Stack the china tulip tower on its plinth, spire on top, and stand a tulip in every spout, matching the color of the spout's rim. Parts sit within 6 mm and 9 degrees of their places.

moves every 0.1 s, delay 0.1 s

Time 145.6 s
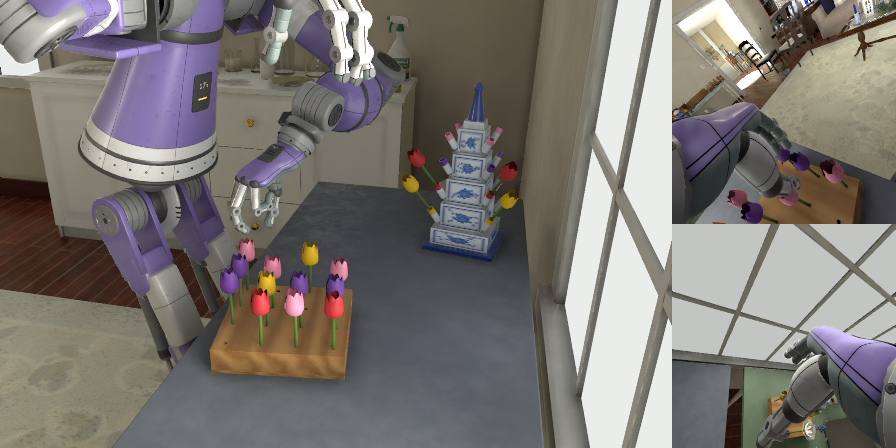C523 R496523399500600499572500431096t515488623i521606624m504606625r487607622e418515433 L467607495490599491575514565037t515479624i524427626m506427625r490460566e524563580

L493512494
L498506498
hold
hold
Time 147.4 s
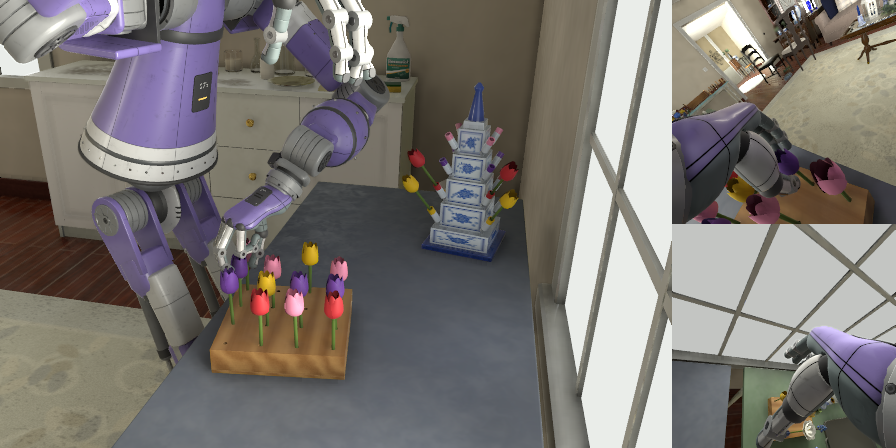C523 R496523399500600499572500431096t515488623i521606624m504606625r487607622e418515433 L462622491486598489574518565034t515478625i524429626m506429625r490460566e517571578

Lt500495500i500507500m500505500
Lt500496500i500506500m500503500
Lt500499499i500502499
Lr500500499
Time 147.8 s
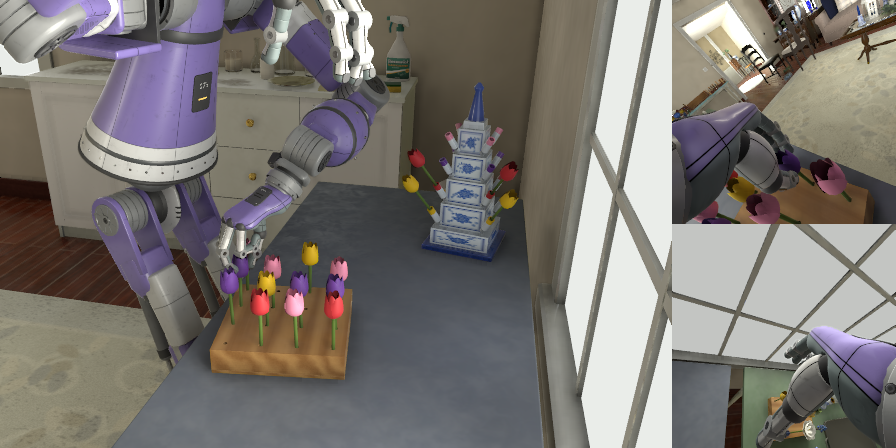C523 R496523399500600499572500431096t515488623i521606624m504606625r487607622e418515433 L463622491486598489574518565022t515473625i524436626m506436626r490460566e517571578

Li500499499
Lm500500499
Lt500498500m500501499r500500499
L500499500
L500493500m500501500
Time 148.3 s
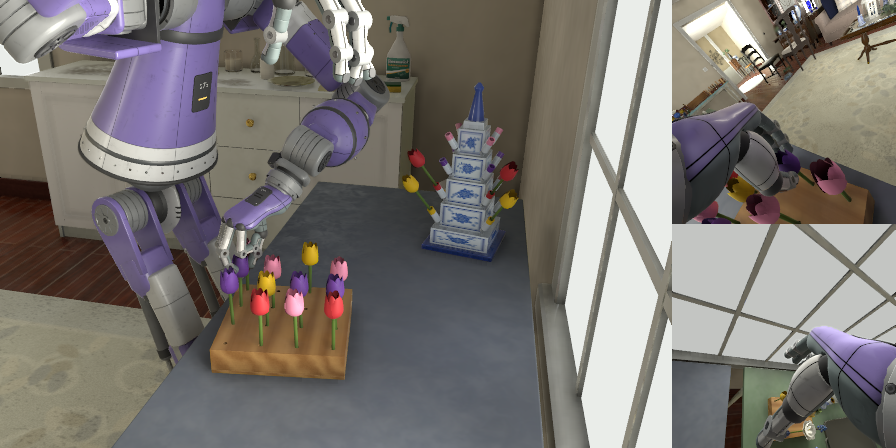C523 R496523399500600499572500431096t515488623i521606624m504606625r487607622e418515433 L463622491486598489574518565023t515474624i524435625m506436625r490460565e517571578

L500486500t500499500
L500478500
L500474500
L500476500
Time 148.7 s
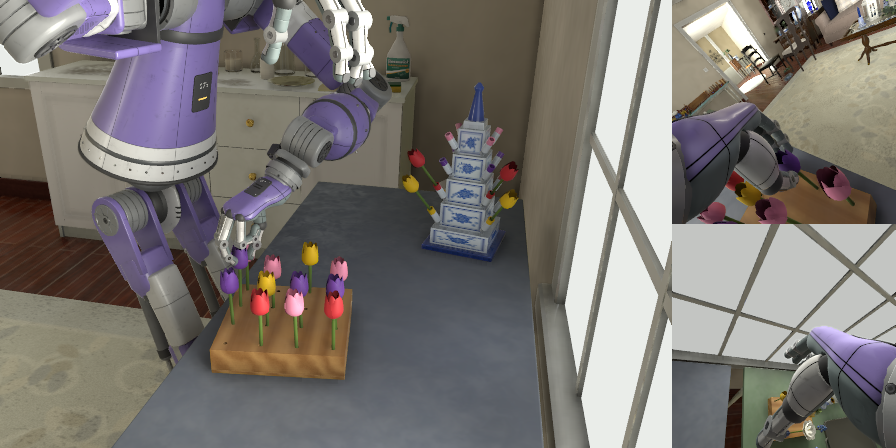C523 R496523399500600500572500431096t515488623i521606624m504606625r487607622e418515433 L463617491486598489574518565023t515473624i524435625m506436625r490460564e518569578

L500483500
L500491500
hold
hold
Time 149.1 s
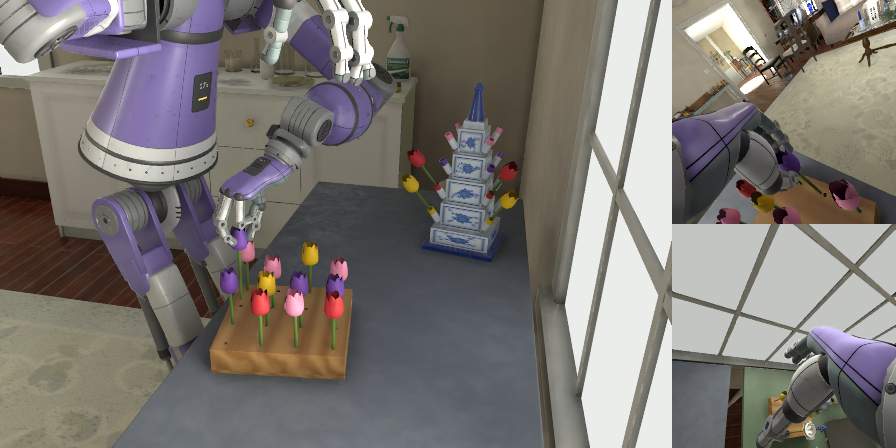C523 R496523399500600500572500431096t515488623i521606624m504606625r487607622e418515433 L463609491487598489574517565023t515473624i524435625m506436625r490460564e520567577

hold
L502492502e505494500
L505484505500500499500e509489502
L514479514501500496500
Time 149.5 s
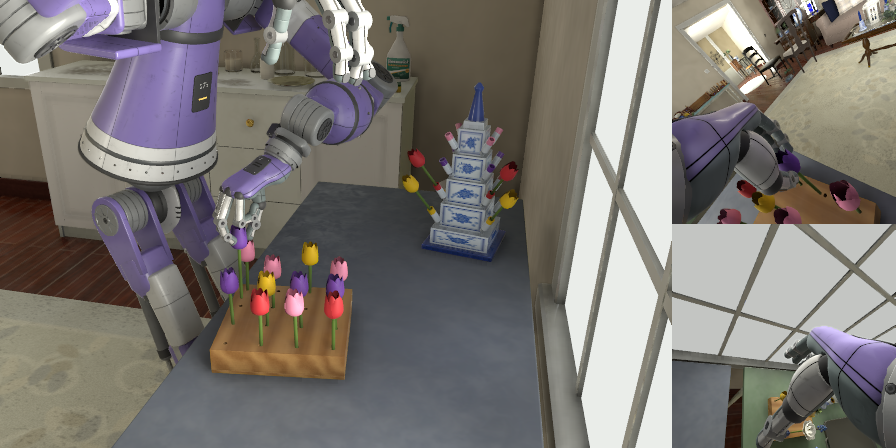C523 R496523399500600500572500431096t515488623i521606624m504606625r487607622e418515433 L463608491486598489574517565023t515473624i524435625m506436625r490460564e521566577

L523478524502500494500
L530477530503500494500
L532475533503500493500
L533474534504500492500
